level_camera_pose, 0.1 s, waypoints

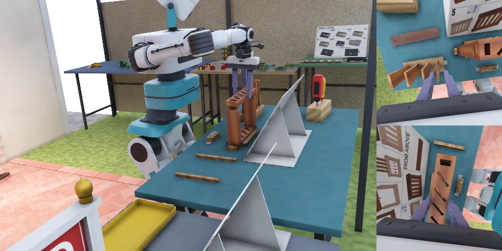R 207 372 1515, -6 100 2, -90 -7 44, 52. L 263 384 1763, 0 100 0, -45 0 -89, 32. Base. Camera 577, -2 31 95, 100 8 0
R552593629494600502410493544052 L566596691500600500455500411032 B500500500

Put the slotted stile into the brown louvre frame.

R552593629494600502410493544042
